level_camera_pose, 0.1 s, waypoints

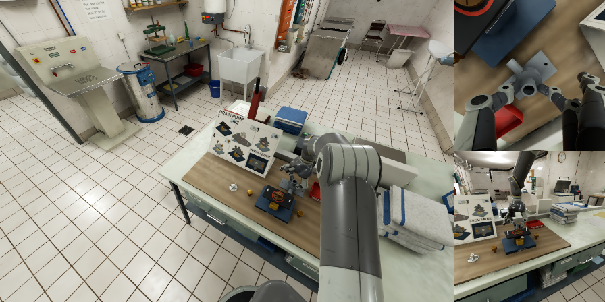R 374 799 536, -1 100 1, -24 -1 97, 34, tips 0 -31 176, 30 101 174, 0 27 178, -30 104 172. Camera 873, 0 72 69, 100 0 0
R594700384499600501476499597034t500500500i500500500m500500500r500500500

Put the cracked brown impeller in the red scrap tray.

R594700384499600501477499597034i500520487m500501500r500518488
